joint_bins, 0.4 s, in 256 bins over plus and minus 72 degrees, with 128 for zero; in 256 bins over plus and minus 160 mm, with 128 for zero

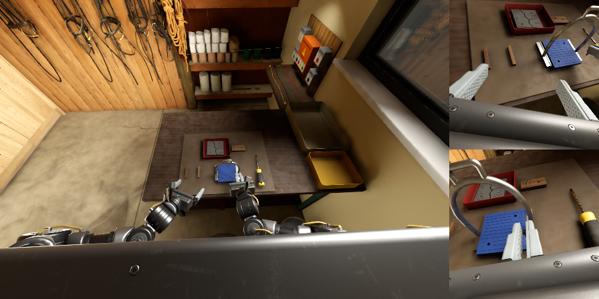R joints 10 15 -78 89 63 -34 -161, 463 -88 81, 89 5 -45, 7 -100 3, 8. L joints 16 40 -89 115 47 -40 -153, 399 145 119, 75 -33 -57, -40 -91 0, 110. Torso joints 934. Base. Head -2 55. Camera 121 -3 818, 57 -2 -82, -4 -100 0

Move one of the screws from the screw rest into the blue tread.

134 117 134 109 120 128 138 0 128 128 128 128 128 128 128 255 128 128 128 128 128 128
